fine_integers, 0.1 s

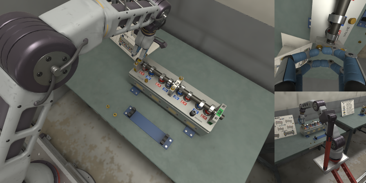R 925 49 1059, -4 19 -98, -98 -21 0, 5, tips 15 -10 130, 18 11 131, -18 5 129, -18 -5 129. Base. Camera 558 -249 1639, 32 28 -91, 65 -76 -1
92523,4906,105900,-23419,18874,2257,511,1497,-983,13038,1842,1128,13070,-1842,498,12896,-1842,-508,12871,0,0,0

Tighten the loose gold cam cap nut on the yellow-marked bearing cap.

92852,4952,105594,-22164,20215,2132,0,1918,1091,11256,1542,-2072,10070,-1842,-2399,10253,-1842,2373,10235,2,10,6
